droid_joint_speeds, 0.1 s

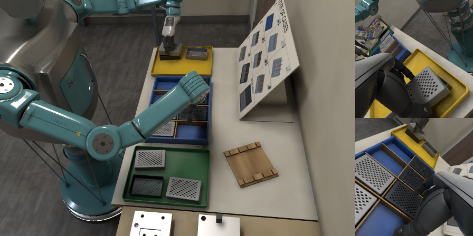R joints 75 15 -48 67 78 -91 -46, 564 -75 84, -5 -10 -99, 4 99 -10, 52, tips 15 1 125, 15 93 125, 6 43 74. L joints 40 56 -19 95 99 -99 -73, 431 339 54, 0 0 -100, 13 99 0, 39, tips 15 -9 124, 15 -83 125, 7 -43 75. Torso joints 267. Base. Camera 647 -716 826, -13 63 -76, 99 11 -8

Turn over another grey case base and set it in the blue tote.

[0.02, 0.00, 0.34, -0.29, 0.35, -0.02, 0.12, 0.46, 0.000, 0.000, 0.000, 0.000, 0.000, 0.000, 0.000, 0.000, 0.000, 0.11, -0.02, -0.01, 0.03, 0.02, -0.06, 0.11, 0.75, -0.001, -0.041, 0.000, -0.001, 0.043, 0.000, 0.005, 0.000, -0.028, 0.000, 0.000, 0.000, 0.00]
